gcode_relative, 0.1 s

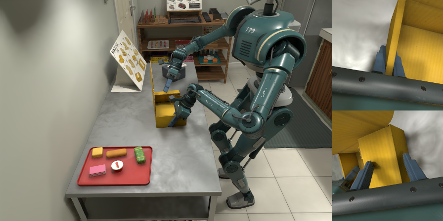R 496 -50 886, 45 44 -78, 1 -87 -48, 61. L 489 166 822, 55 1 -83, 3 -100 0, 9. Base. Camera 561 1042 1533, -5 -81 -58, -100 8 -4

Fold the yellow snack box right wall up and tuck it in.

T1 G91 G1 X-0.2 Y1.0 Z-4.2 A-2.7 B-0.8 C0.1 S54.9
T2 G91 G1 X0.0 Y0.0 Z0.0 A0.0 B0.0 C0.0 S0.0
